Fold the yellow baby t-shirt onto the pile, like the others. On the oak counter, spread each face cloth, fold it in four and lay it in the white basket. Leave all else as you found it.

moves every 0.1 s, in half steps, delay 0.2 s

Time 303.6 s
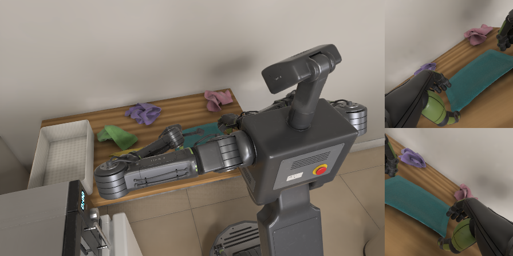C545 R526726470482597513467481592052t515513625i521580625m504580625r488581622l472583609e606696484 L478725456508598518519516403057t515489624i521417626m504417626r488417622l472414609e440658361

R513478510499492494500 L510488513497530505500
R516482512500492496500 L512490515498530503500
R519484514499492497500 L514490516498530503500
R521484515499492497500 L516490517497530505500
R525486517500492496500 L517490518497530505500
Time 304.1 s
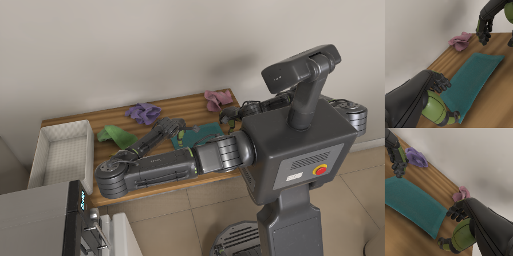C545 R529720474487599508459487590052t515513625i521580625m504580625r488581622l472583609e609691487 L481721460508599511488512401057t515489624i521417626m504417626r488417622l472414609e439660364

R526486518500492496500 L517494518497528505500
R527486521499492497500 L516494519500528504500
R530488523499492497500 L517494518500530504500e498520534
R530490523499490497500 L518494516497530505500e498518538
R530490523502490497500 L518494516497530505500
